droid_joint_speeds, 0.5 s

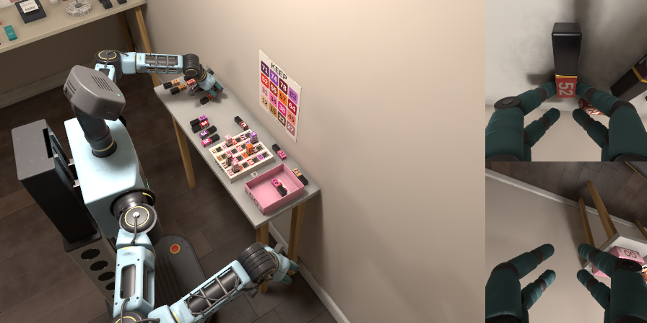R joints 88 114 -76 122 107 -74 -110, 374 -432 186, 41 22 -88, -48 88 0, 27, tips 19 -22 131, 19 21 131, -19 21 131, -19 -21 131. L joints 63 79 -75 96 65 -58 -48, 535 466 25, 43 14 -89, -30 96 0, 18, tips 19 17 131, 19 -17 131, -19 -15 131, -19 16 131. Torso joints 585. Base. Camera 123 -836 1228, 23 58 -78, 91 -42 -4

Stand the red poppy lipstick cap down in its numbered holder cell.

[0.00, 0.00, 0.00, 0.00, 0.00, 0.00, 0.00, 0.76, 0.000, 0.000, 0.000, 0.000, 0.000, 0.000, 0.000, 0.000, 0.000, 0.000, 0.000, 0.000, 0.27, 0.05, 0.25, 0.18, 0.17, -0.52, -0.07, 0.87, 0.000, 0.000, 0.000, 0.000, 0.000, 0.000, 0.000, 0.000, 0.000, 0.000, 0.000, 0.000, 0.000, 0.000, 0.000, 0.000]
